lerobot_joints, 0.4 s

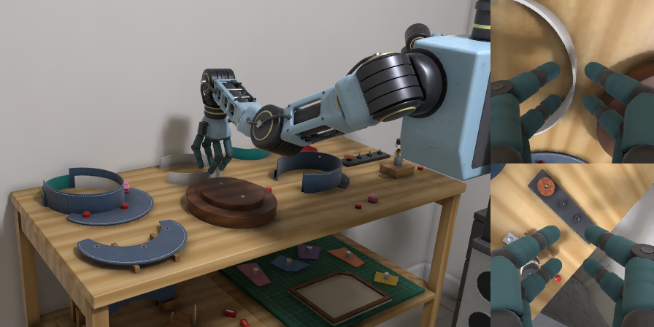R joints 55 63 -48 121 64 -93 91, 492 -269 976, 38 -3 -93, 67 -69 29, 21, tips 19 -19 131, 19 19 131, -19 19 131, -19 -19 131. L joints 54 9 -21 52 21 -98 21, 623 223 848, 6 1 -100, -98 -18 -7, 22, tips 19 19 131, 19 -19 131, -19 -19 131, -19 19 131. Torso joints 680. Base. Camera -548 987 1365, 75 -56 -34, -58 -81 5
{"right_j1.pos": 54.5, "right_j2.pos": 63.1, "right_j3.pos": -47.6, "right_j4.pos": 120.6, "right_j5.pos": 63.5, "right_j6.pos": -92.6, "right_j7.pos": 91.1, "right_grip.pos": 19, "right_thumb_x.pos": 18.6, "right_thumb_y.pos": -18.6, "right_thumb_z.pos": 131.3, "right_index_x.pos": 18.6, "right_index_y.pos": 18.9, "right_index_z.pos": 131.1, "right_middle_x.pos": -18.6, "right_middle_y.pos": 18.9, "right_middle_z.pos": 131.1, "right_ring_x.pos": -18.6, "right_ring_y.pos": -18.8, "right_ring_z.pos": 131.1, "left_j1.pos": 54.3, "left_j2.pos": 8.7, "left_j3.pos": -21.0, "left_j4.pos": 51.6, "left_j5.pos": 21.1, "left_j6.pos": -98.5, "left_j7.pos": 20.9, "left_grip.pos": 19, "left_thumb_x.pos": 18.6, "left_thumb_y.pos": 18.9, "left_thumb_z.pos": 131.1, "left_index_x.pos": 18.6, "left_index_y.pos": -18.9, "left_index_z.pos": 131.1, "left_middle_x.pos": -18.6, "left_middle_y.pos": -18.9, "left_middle_z.pos": 131.1, "left_ring_x.pos": -18.6, "left_ring_y.pos": 18.9, "left_ring_z.pos": 131.1, "t1.pos": 680.1, "forward.pos": 0.0, "left.pos": 0.0, "turn_left.pos": 0.0}

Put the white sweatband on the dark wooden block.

{"right_j1.pos": 54.4, "right_j2.pos": 63.2, "right_j3.pos": -47.5, "right_j4.pos": 120.7, "right_j5.pos": 63.6, "right_j6.pos": -92.4, "right_j7.pos": 91.1, "right_grip.pos": 19, "right_thumb_x.pos": 18.6, "right_thumb_y.pos": -18.8, "right_thumb_z.pos": 131.3, "right_index_x.pos": 18.6, "right_index_y.pos": 18.7, "right_index_z.pos": 131.4, "right_middle_x.pos": -18.6, "right_middle_y.pos": 18.7, "right_middle_z.pos": 131.4, "right_ring_x.pos": -18.6, "right_ring_y.pos": -18.6, "right_ring_z.pos": 131.4, "left_j1.pos": 53.5, "left_j2.pos": 8.3, "left_j3.pos": -21.3, "left_j4.pos": 49.4, "left_j5.pos": 20.7, "left_j6.pos": -95.6, "left_j7.pos": 20.4, "left_grip.pos": 19, "left_thumb_x.pos": 18.6, "left_thumb_y.pos": 19.0, "left_thumb_z.pos": 131.2, "left_index_x.pos": 18.6, "left_index_y.pos": -18.7, "left_index_z.pos": 131.0, "left_middle_x.pos": -18.6, "left_middle_y.pos": -18.7, "left_middle_z.pos": 131.0, "left_ring_x.pos": -18.6, "left_ring_y.pos": 18.7, "left_ring_z.pos": 131.0, "t1.pos": 680.1, "forward.pos": -0.1, "left.pos": -0.1, "turn_left.pos": 0.0}
